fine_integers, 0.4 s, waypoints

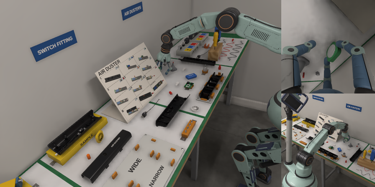R 687 184 836, 27 7 -96, 92 26 28, 57, tips 0 -43 147, 30 13 149, -30 13 149. Base. Camera -186 1091 1498, 65 -52 -55, -68 -72 -12
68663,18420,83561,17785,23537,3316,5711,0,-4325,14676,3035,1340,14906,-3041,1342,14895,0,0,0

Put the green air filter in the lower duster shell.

67739,18324,96679,18342,23357,3300,4209,0,-4307,14684,1496,972,14493,-1493,966,14494,-6,9,0
